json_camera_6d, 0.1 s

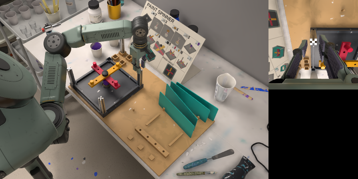R 28 -112 1363, 1 61 79, -73 55 -41, 30. Camera 1195, -1 -61 -80
{"arm": {"position": [0.028, -0.112, 1.363], "rotation": [0.684, 0.571, -0.453, -0.729, 0.548, -0.410], "gripper": 0.030}}

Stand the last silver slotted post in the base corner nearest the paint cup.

{"arm": {"position": [0.018, -0.141, 1.365], "rotation": [0.684, 0.571, -0.453, -0.729, 0.547, -0.412], "gripper": 0.030}}
